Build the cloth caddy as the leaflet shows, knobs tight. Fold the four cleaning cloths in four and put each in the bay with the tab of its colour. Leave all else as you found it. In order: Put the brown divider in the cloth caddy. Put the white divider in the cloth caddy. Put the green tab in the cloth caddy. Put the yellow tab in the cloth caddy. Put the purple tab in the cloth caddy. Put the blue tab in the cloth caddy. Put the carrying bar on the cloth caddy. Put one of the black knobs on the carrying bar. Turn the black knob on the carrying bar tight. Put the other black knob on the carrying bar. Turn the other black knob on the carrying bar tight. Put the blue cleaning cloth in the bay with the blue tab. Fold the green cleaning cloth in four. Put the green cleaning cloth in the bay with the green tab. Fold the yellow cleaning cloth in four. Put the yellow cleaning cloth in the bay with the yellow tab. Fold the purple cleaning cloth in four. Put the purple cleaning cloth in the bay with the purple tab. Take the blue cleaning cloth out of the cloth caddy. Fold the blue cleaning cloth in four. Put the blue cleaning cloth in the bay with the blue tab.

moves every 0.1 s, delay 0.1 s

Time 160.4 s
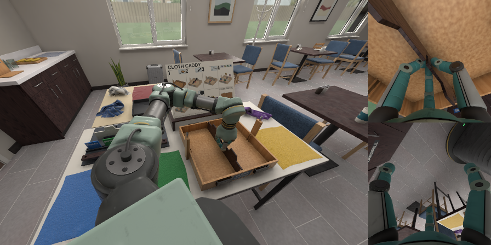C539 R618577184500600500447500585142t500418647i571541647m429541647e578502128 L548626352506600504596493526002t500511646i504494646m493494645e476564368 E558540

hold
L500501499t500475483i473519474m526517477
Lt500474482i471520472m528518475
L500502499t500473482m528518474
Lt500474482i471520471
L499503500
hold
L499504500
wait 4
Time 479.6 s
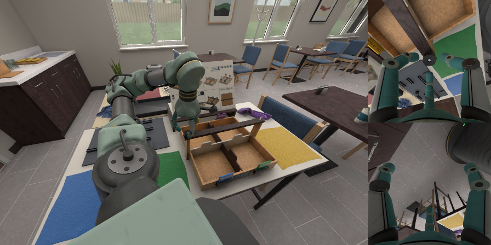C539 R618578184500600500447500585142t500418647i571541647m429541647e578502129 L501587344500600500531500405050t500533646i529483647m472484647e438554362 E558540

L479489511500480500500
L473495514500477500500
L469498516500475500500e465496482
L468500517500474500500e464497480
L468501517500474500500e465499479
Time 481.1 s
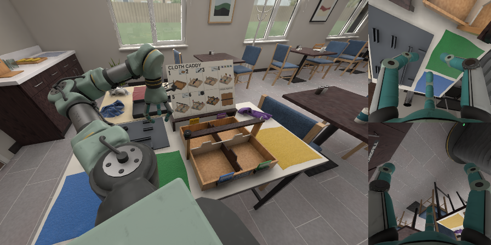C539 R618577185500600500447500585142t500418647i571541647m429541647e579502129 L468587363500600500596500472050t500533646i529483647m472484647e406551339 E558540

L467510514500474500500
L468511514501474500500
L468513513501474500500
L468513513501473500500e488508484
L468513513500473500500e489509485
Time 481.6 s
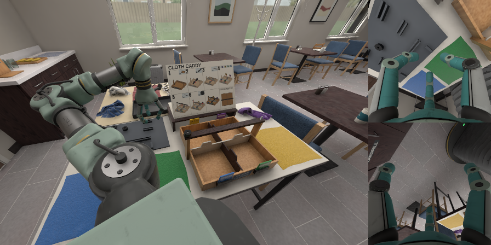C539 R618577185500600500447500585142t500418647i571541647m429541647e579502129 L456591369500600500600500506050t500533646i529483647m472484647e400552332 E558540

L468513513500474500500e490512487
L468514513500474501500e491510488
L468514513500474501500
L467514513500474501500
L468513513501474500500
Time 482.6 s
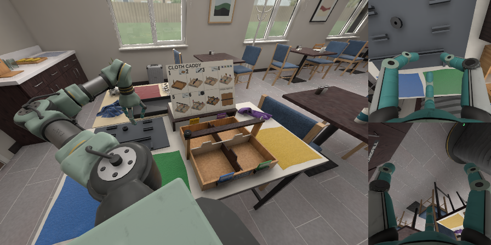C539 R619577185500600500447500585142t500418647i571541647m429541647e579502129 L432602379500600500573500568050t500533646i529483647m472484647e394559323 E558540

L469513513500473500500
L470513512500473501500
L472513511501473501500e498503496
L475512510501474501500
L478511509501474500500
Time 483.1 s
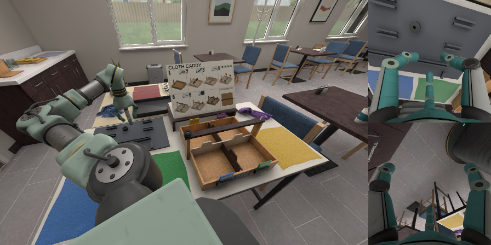C541 R621572183500600500447500585142t500418647i571541647m429541647e582497127 L423603382500600500545500589050t500533646i529483647m472484647e396557319 E558540

L481511508500474500500
L483511508500474500500
L483511508500474500500
L484511508500474500500
L483511507500474500500
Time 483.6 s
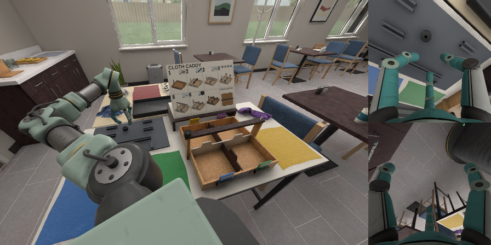C539 R619577185500600500447500585142t500418647i571541647m429541647e579502129 L415612388500600500513500599050t500533646i529483647m472484647e394565322 E558540

L484511507501474501500
L483511507501474501500e501501502
L484511507501474501500e501500502
L486511506500475500500
L488512505500477500500
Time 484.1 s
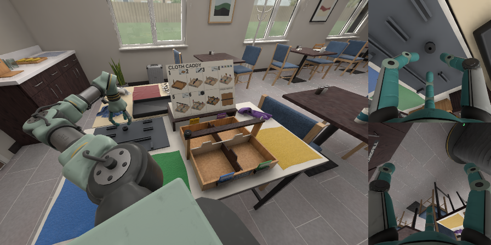C541 R621572183500600500447500585142t500418647i571541647m429541647e582497127 L411612388500600500482500598050t500533646i529483647m472484647e397561320 E558540

L491513504500481500500
L494514502500486500500
L496513500500491500500
L498510499501494500500
hold
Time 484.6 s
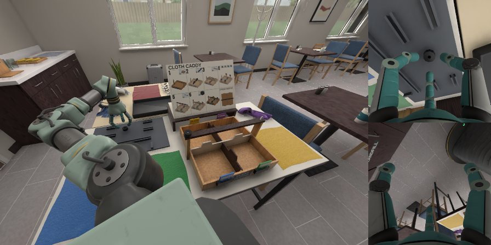C541 R621572183500600500447500585142t500418647i571541647m429541647e582497127 L409617390500600500462500592050t500533646i529483647m472484647e398564321 E558540

hold
L499500499
L500499499500500500500
hold
L500499499
Li499500500
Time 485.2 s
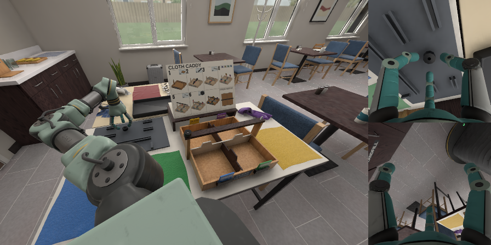C541 R621572183500600500447500585142t500418647i571541647m429541647e582497128 L408619390500600500460500591050t500533646i529483647m472484647e398565321 E558540

L499501499
L499502499i499501500m501501500
L499505498t500496499i495504498m505503498
L499508498t500498500i499501500m501501500
L499510498t500496499i494504498m506503498
L500511499t500500501i501500501m499499501
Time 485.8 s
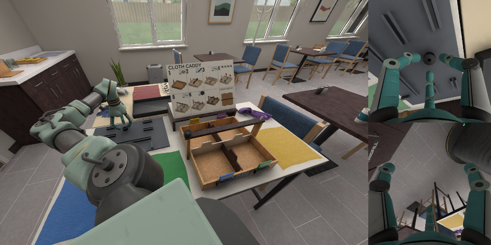C541 R621572183500600500447500584142t500418647i571541647m429541647e582497128 L408621390500600500460500592044t500530646i526485646m474485646e398566321 E558540

L500511499t500498500i496502499m504502499
L500511499t500501501i502498501m498499501
L499509499m498499501
L499507498
hold
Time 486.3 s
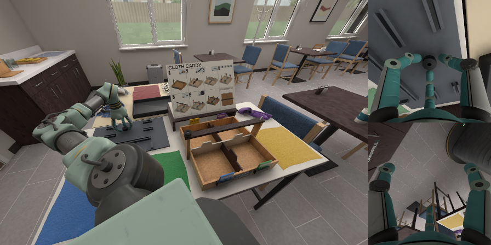C541 R621572183500600500447500585142t500418647i571541647m429541647e582497127 L408625390500600500460500591043t500530647i525485646m475485646e398569320 E558540

hold
hold
L500499499
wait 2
Lt500495500i496503500m504503500
hold
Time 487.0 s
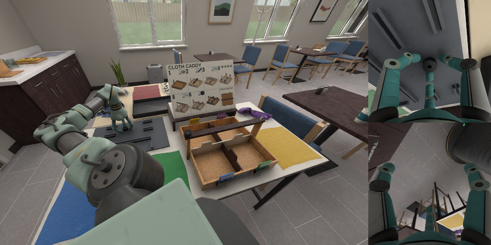C541 R621572183500600500447500585142t500418647i571541647m429541647e582497128 L408626390500600500460500591042t500529647i525485647m475485647e398569320 E558540

Lt500498500i498501500m502501500
Lt500494498i493504497m507504497
Lt500496500i497502500m503502500
Lt500490500i491505500m509505500
Lt500496498i495503498m506503498
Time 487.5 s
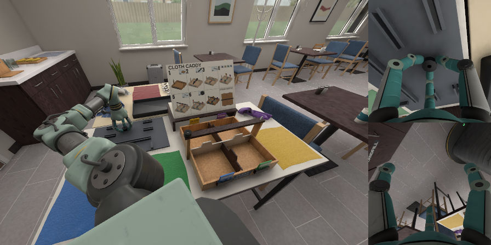C541 R621572183500600500447500585142t500418647i571541647m429541647e582497128 L408626390500600500460500591029t500523646i519489646m480489646e398569320 E558540

Lt500490495i486508492m515508492
Lt500484490i478513485m522513485
Lt500484492i479511487m521512487
hold
hold
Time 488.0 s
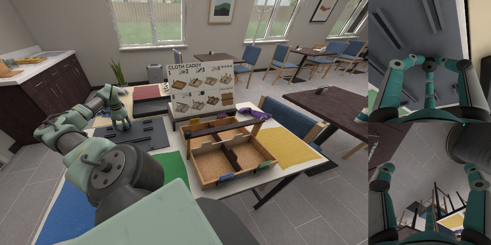C541 R621572183500600500447500585142t500418647i571541647m429541647e582497127 L408626390500600500460500591024t500520645i518491645m483490645e398569320 E558540

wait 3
L500497499
L500496499
L500494499
L499492499e500499500
L499490499t500485493i479509489e500498501
L499488499e500497501
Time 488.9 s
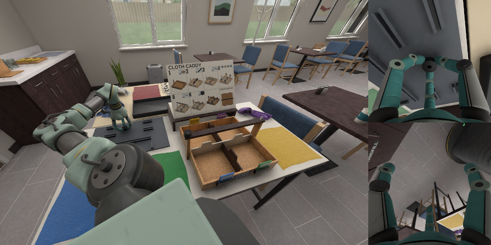C541 R621572183500600500447500585142t500418647i571541647m429541647e582497128 L408625390500600500460500591024t500520645i518491645m483490645e398568320 E558540

L500488499
L500489499
L499491499
L499492498
hold
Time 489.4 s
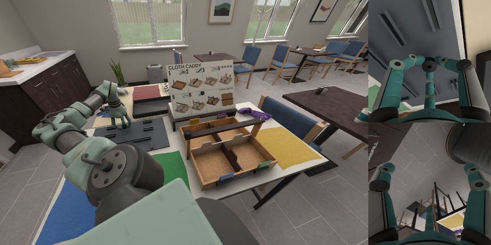C541 R621573183500600500447500585142t500418647i571541647m429541647e582497127 L408622390500600500460500591024t500520645i518490645m482490645e398567321 E558540

hold
hold
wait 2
L503498499500499500500
L507497498
L512495498500497500500
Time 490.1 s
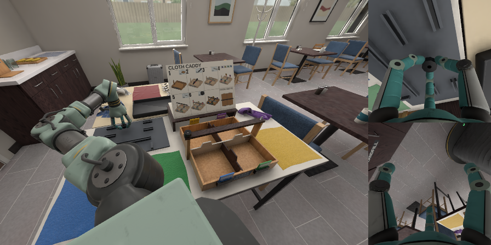C541 R621573183500600500447500585142t500418647i571541647m429541647e582497127 L409621390500600500459500591024t500520645i518490645m482490645e398567321 E558540

L516494497500496500500e500495502
L520492497500495500500e500492503
L523492496500495500500e501494504
L525491496500495500500
L526491496500494500500
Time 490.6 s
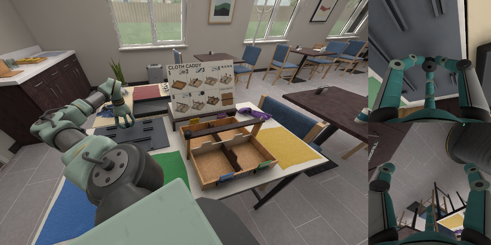C541 R621573183500600500447500585142t500418647i571541647m429541647e582497128 L416619389500600500454500589024t500520645i518490645m482490645e398565322 E558540

L526491496500494500500
L526491496500494499500
L526491496500494499500
L526491496500494499500
L526491496500494500500
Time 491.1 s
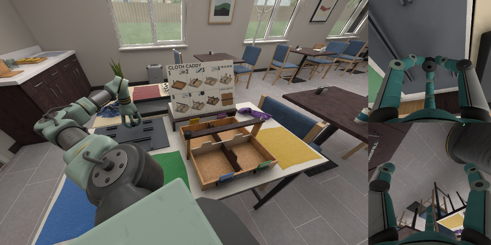C541 R621573183500600500447500585142t500418647i571541647m429541647e582497127 L425616388500600500448500585024t500520645i518490645m482490645e399565323 E558540

L526491496500494500500
L526491496500494500500
L526491496500494500500t500486493i479508488m521512486
L526491496500494500500
L526491495500494500500
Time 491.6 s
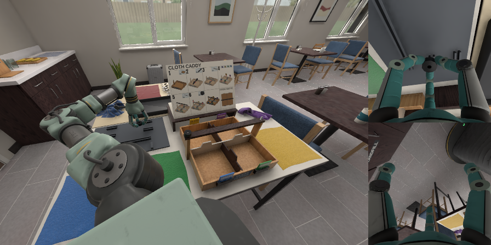C541 R621573183500600500447500585142t500418647i571541647m429541647e582497127 L435614387500600500441500581024t500520645i517490645m482490645e401564326 E558540

L526491494500494500500
L525490492500494500500
L525490491500494500500
L524490490500494500500
L524490490500494499500i481510489m522511487
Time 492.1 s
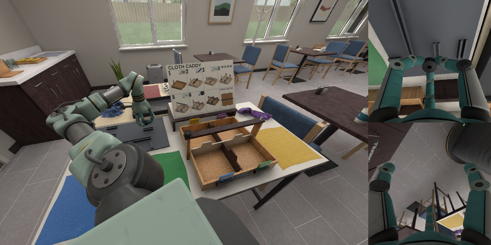C541 R621573183500600500447500585142t500418647i571541647m429541647e582497127 L446610385500600500434500575024t500520645i517489645m482491645e403564330 E558540

L524490490500494499500
L524490489500494499500
L524490489500494500500
L524490489500494500500
L524490489500493500500
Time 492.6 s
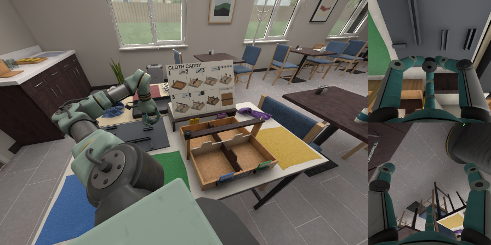C541 R621573183500600500447500585142t500418647i571541647m429541647e582497127 L455607381500600500429500570024t500520645i517490645m482490645e406563333 E558540

L524490489500493500500
L524490490500494500500e508491511
L524490489500494500500e508491511
L524490489500494500500e510492512
L525490489500494500500m522510487
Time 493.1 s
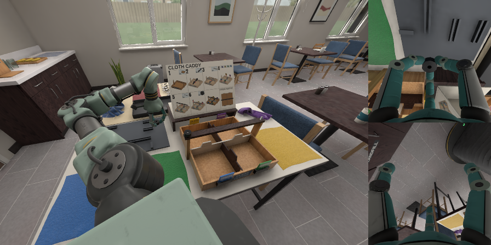C541 R621573183500600500447500584142t500418647i571541647m429541647e582497127 L463604378500600500423500564024t500520645i517490645m482490645e408561336 E558540

L524490489500494500500
L524490489500494500500
L524490489500494500500
L524490490500494500500
L524490490500494499500
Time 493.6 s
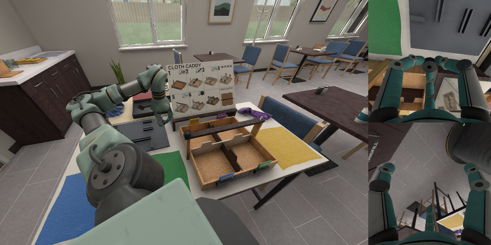C541 R621573183500600500447500585142t500418647i571541647m429541647e582497127 L474600374500600500418500557024t500520645i517490645m482490645e414559342 E558540

L524491491500494499500
L524491491500493499500
L525492494500493500500
L525493495500493500500
L526493497500493500500
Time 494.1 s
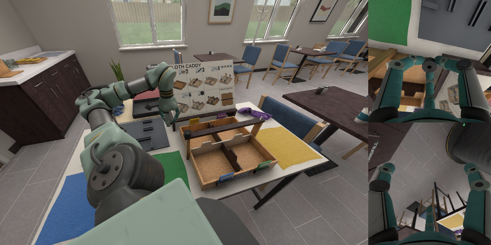C539 R618577184500600500447500585142t500418647i571541647m429541647e579502129 L481602373500600500414500550024t500520645i517490645m482490645e417561350 E558540

L527494499500493500500
L527494500500493500500
L527495500500493500500
L527494500500493500500
L526494499500493500500
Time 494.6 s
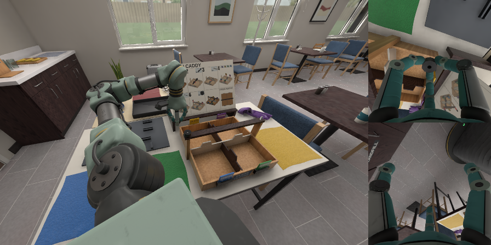C541 R621573183500600500447500585142t500418647i571541647m429541647e581497127 L493596372500600500409500542024t500520645i517490645m482490645e427552353 E558540

L526494499500493500500
L526495500500492499500
L527495500500492499500
L527495500500492499500
L527494500500493500500
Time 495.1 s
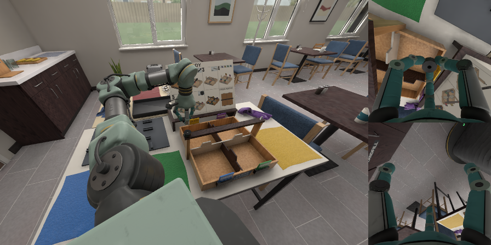C539 R618577184500600500447500585142t500418647i571541647m429541647e578502129 L501599374500600500406500533024t500520645i517490645m482490645e434553360 E558540

L527494500500493500500
L527494500501493500500
L527494500501493500500e527487509
L527494500500493500500e526485508
L526494499500493500500e525485507
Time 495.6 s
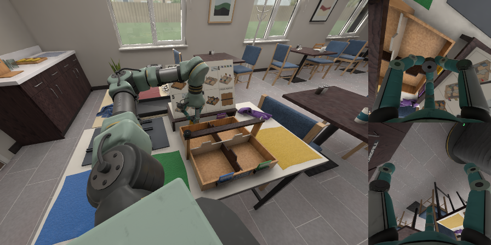C541 R621573183500600500447500585142t500418647i571541647m429541647e581497127 L514593372500600500403500524024t500520645i517490645m482490645e445544361 E558540

L526494500500493499500e527489507
L526494500500493499500e526490506
L527494500500492499500e527491506
L527495500500492500500e529493506
L527494500501492500500i480509489m523510486e529491505
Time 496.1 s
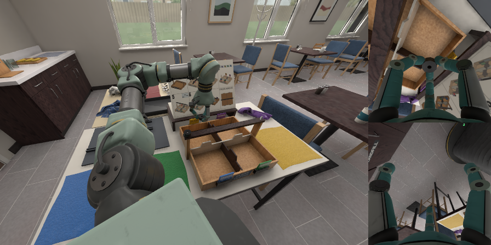C539 R618577184500600500447500585142t500418647i571541647m429541647e578502128 L521596374500600500401500516024t500520645i517490645m482490645e450545365 E558540

L526494500501493500500e530494505
L526494501500493500500e529494504
L526493502500493500500e528493503
L526493503500493500500
L526493503500493499500
